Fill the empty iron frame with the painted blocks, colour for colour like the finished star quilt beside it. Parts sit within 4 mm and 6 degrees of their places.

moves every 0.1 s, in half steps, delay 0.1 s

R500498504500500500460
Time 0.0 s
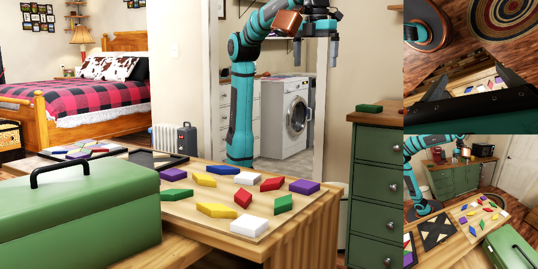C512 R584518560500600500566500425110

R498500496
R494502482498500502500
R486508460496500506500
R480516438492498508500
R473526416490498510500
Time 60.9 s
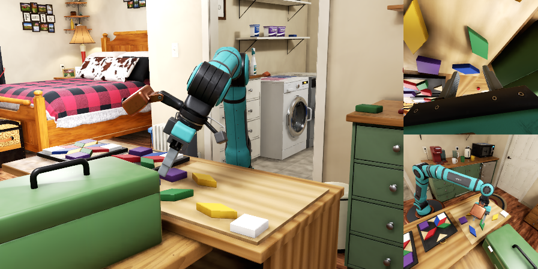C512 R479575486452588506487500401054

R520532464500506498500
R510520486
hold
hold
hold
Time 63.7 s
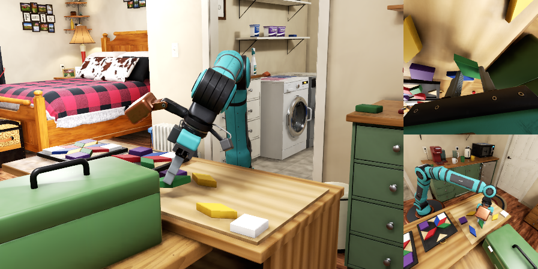C512 R479576486453588501500501400037

R468482576498454500500
R470486576500456502500
R470488576500456500500
R470490578500456500500
R468492578498454500500
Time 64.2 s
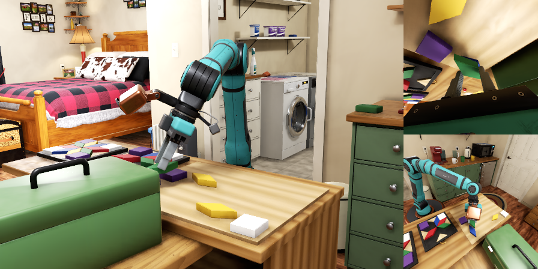C512 R472573502455588485533500406037

R468492578498454500500
R470492576498456500500
R470494576500456500500
R470496578500456500500
R470496578500454500500
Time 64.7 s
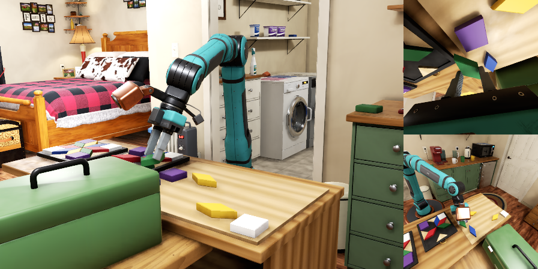C512 R465572518463588470563500422037

R470496580500456500500
R472498578500456500500
R470498578500456500500
R470498578500454500500
R470500578500454500500
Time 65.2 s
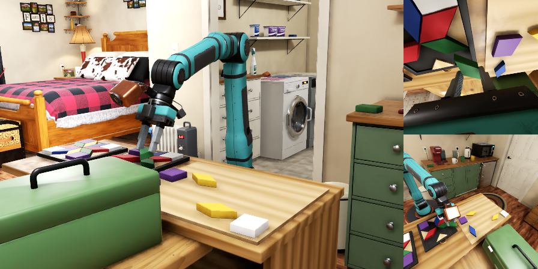C512 R458572535475588459585500448037

R472502578500454500500
R472502578500454500500
R472504580500454500500
R472506578500456500500
R472508578500456500500
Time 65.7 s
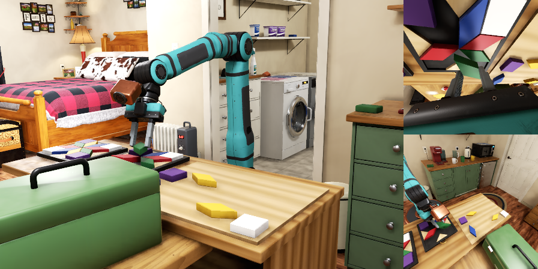C512 R452573551490588453598500480037

R474512574502458500500
R476514568502460500500
R482516554502466500500
R488518538500474500500
R494516522500484500500
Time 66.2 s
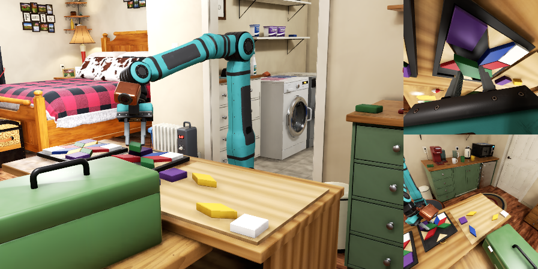C512 R446576566504588452600500510037

hold
hold
R500498502
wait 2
R500502502
R500508502500498498500
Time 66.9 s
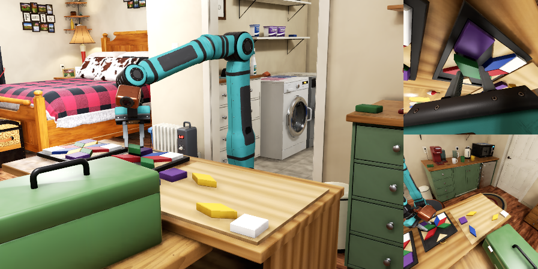C512 R446578568507588453599500515037

R500516502
R502520500
R502520500
R502516502
R500512502
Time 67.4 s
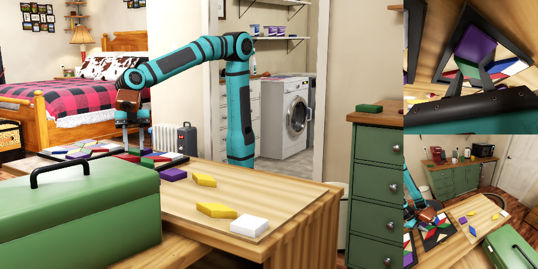C512 R446582568508588453599499516037

R498506504
R498502502
hold
hold
R500498502500500502517
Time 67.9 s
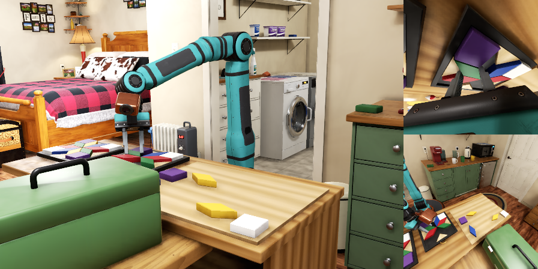C512 R445584568508588453599499515037

hold
hold
hold
R502496500
R502484500
R504470498
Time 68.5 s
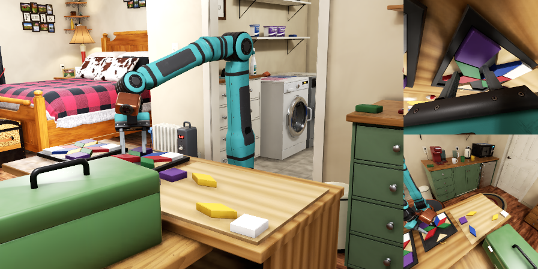C512 R445584568507588453599500515054

R514452488
R528444474502498500500
R550444446502496500500
R568452424502494500500
R585464409500494500500
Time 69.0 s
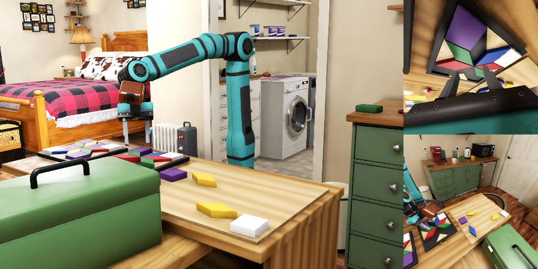C512 R452573560508588454599500517054

R589474405500494500500
R591480403498494500500
R591488403500492500500
R591492401
R591498401500494500500
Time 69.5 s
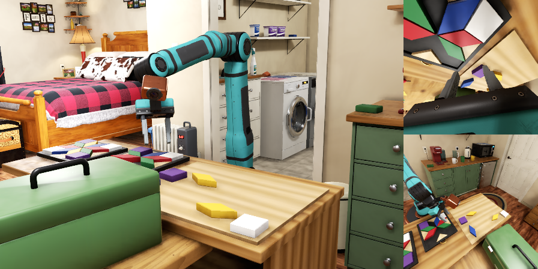C512 R471570538510589455598500522054

R591500403498494500500
R591506403498492498500
R589510405498492498500
R587518405500494498500
R579526414500494500500
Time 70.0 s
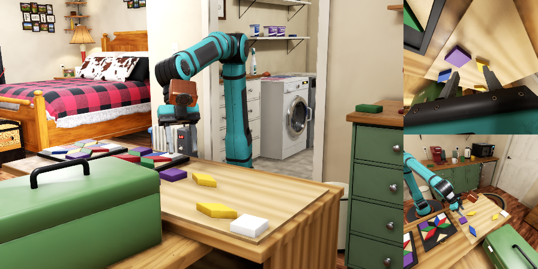C512 R491572517512589456596500527054

R568532426
R548534450498496500500
R530532470
R514522488
hold
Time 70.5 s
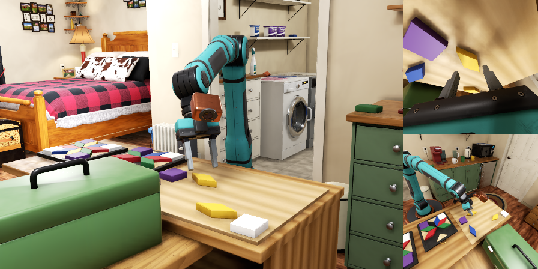C512 R501579505513589456596500529054

hold
hold
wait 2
R500506502500498500500
R500516502
R498520502
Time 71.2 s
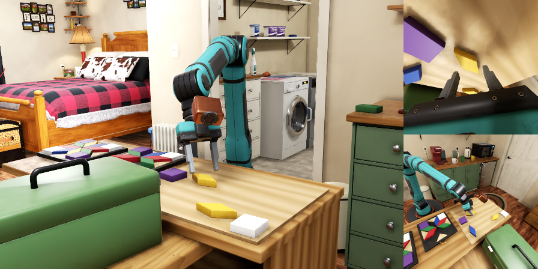C512 R501581505513589456596500530054

R500516502
R500508504
hold
hold
hold
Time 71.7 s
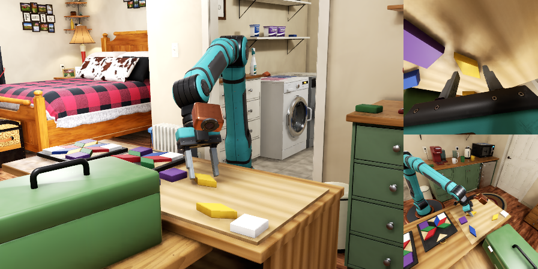C512 R501583505514589456595500530054

R500496502500500500460
R500496502500500500460
R500496502500500500460
R500498504500500500490
R500496504500500500490
R500484504500500500490
R498468504500502500500
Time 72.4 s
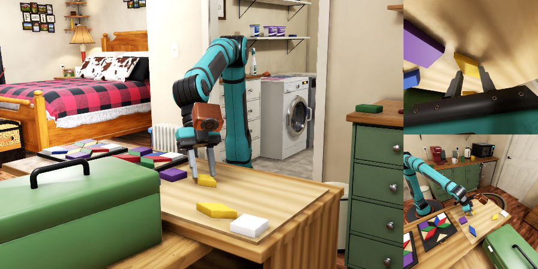C512 R501583505514589456595500530037

R488452518500508500500
R474444536500518500500
R452450568500530500500
R433460594500538500500
R419474611500544500500
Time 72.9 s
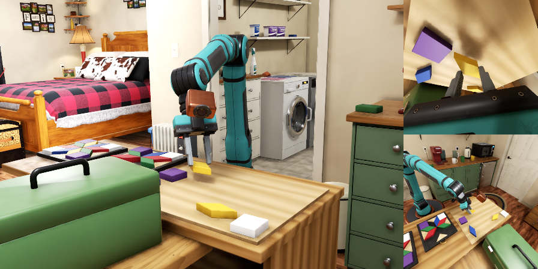C512 R496574512509589455598499518037

R415482615500546502500
R415490615500548502500
R415494617500548502500
R415496619500546502500
R413500619500546502500
